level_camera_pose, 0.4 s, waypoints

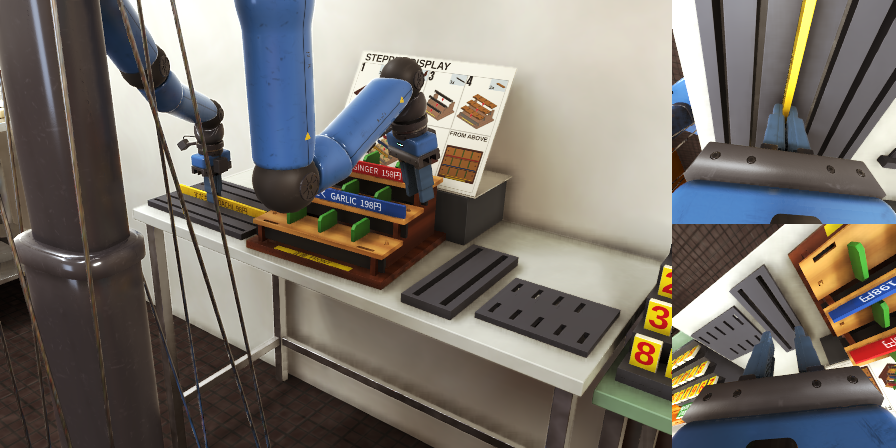R 161 424 1170, 20 97 12, -51 0 86, 31. L -320 604 1616, 0 100 0, 62 0 78, 7. Base. Camera 636, 0 39 92, 100 0 0
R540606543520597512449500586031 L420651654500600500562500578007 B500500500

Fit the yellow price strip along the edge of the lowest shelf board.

R540606542 L420643652500600500562500578000 B500499500
